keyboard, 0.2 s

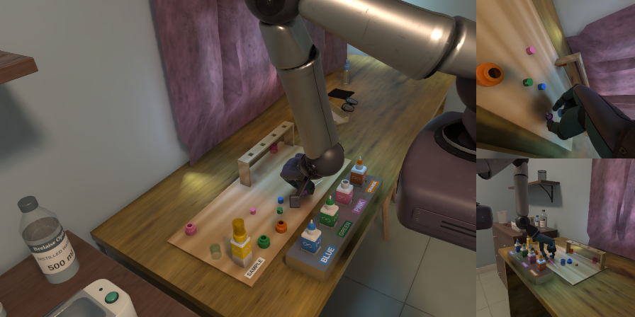R 118 599 765, 35 87 36, -73 0 68, 11, tips 15 29 124, 15 65 126, 7 44 75, -10 40 66, -22 39 59. Base. Camera 635, -5 54 84, 100 9 0

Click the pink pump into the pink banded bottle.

> f6 x1 thumb 0 3 0 index 1 -3 0
